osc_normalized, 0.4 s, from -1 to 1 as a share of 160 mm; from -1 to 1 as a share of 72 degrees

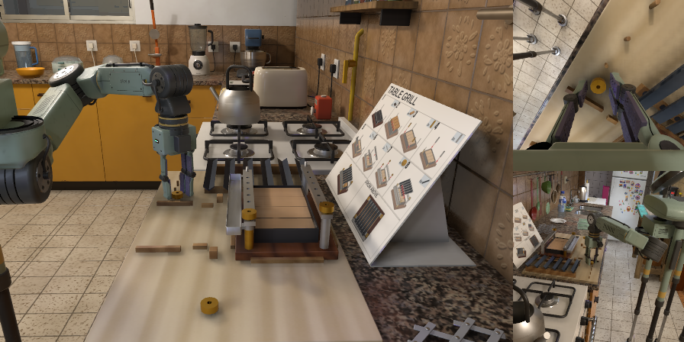R 540 56 32, 0 -1 -100, 92 40 -1, 36. Base. Camera 481 -860 401, 25 91 -34, 97 -26 1

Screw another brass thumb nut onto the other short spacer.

[-0.004, -0.001, -0.011, 0.000, 0.000, 0.000, 0.75, 0.000, 0.000, 0.000]
